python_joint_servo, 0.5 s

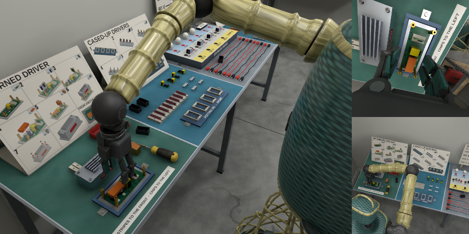R joints 101 2 71 98 -81 -70 4, 597 251 84, 0 1 -100, -100 3 0, 58. Torso joints 637. Base. Camera 197 647 726, 37 -69 -62, -87 -49 3
arm.servo_j([1.765, 0.035, 1.235, 1.712, -1.413, -1.216, 0.074])
arm.gripper.move(0.058)
torso.move(0.637)
base.move(0.000, 0.000, 0.000)

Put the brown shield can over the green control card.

arm.servo_j([1.779, 0.251, 1.190, 1.795, -1.430, -1.206, -0.062])
base.move(0.000, 0.000, 0.001)
